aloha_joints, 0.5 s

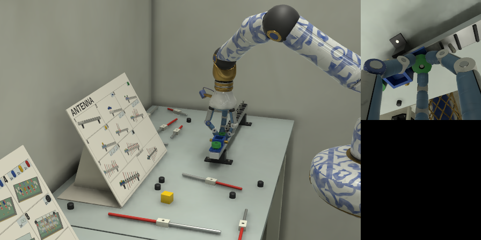R joints -14 53 -52 95 48 58 95, 528 -175 85, 0 0 -100, -86 -51 0, 21, tips 0 -17 145, 18 6 146, -15 12 145. Torso joints 593. Base. Camera 198 1488 713, 26 -91 -33, -96 -28 2
[-0.249, 0.922, -0.912, 1.649, 0.839, 1.013, 1.652, 0.15, 0.000, -0.017, 0.145, 0.018, 0.006, 0.146, -0.015, 0.012, 0.145, 0.593, 0.000, 0.000, 0.000]

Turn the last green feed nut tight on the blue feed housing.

[-0.267, 0.942, -0.950, 1.646, 0.873, 1.038, 1.865, 0.12, 0.000, 0.010, 0.128, -0.020, -0.006, 0.118, 0.014, -0.013, 0.120, 0.593, 0.000, 0.000, -0.001]
